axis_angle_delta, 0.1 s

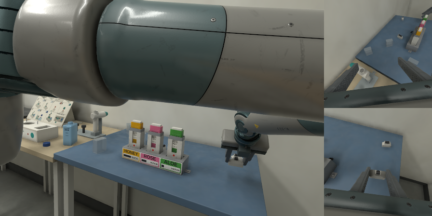R 605 -516 863, 69 6 -72, 9 -100 0, 50. L 693 284 1037, 44 -63 -65, -82 -57 0, 128. Base. Camera -88 -473 1130, 92 35 -14, 37 -93 7

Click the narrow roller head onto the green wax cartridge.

right position: -0.3 4.7 4.4; rotation: 0.22 -0.09 -0.97 2.1; gripper: 3.8
left position: 0.0 0.0 0.0; rotation: -0.98 0.21 0.05 0.1
base: 0.0 0.0 0.0
